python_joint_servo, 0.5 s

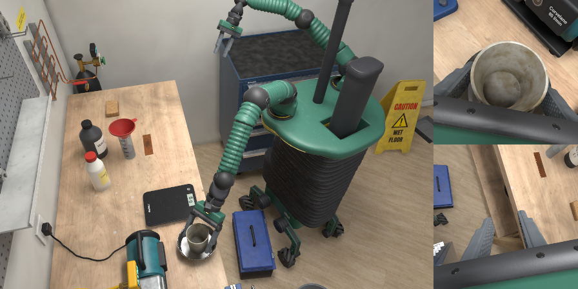R joints -22 54 58 41 -16 78 71, 434 307 319, -19 54 -82, 33 82 47, 40. L joints 115 55 -6 77 43 11 136, -262 816 55, -25 59 -77, 92 39 -1, 96. Torso joints 669. Base. Camera -807 1045 1211, 59 -34 -73, -50 -87 0
right.servo_j([-0.376, 0.938, 1.009, 0.709, -0.271, 1.369, 1.243])
right.gripper.move(0.040)
left.servo_j([2.012, 0.960, -0.106, 1.346, 0.756, 0.187, 2.371])
left.gripper.move(0.096)
torso.move(0.669)
base.move(0.000, 0.000, 0.000)

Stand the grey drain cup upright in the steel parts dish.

right.servo_j([-0.375, 0.938, 1.009, 0.710, -0.271, 1.369, 1.243])
left.servo_j([1.943, 0.779, -0.207, 1.462, 0.746, 0.275, 2.415])
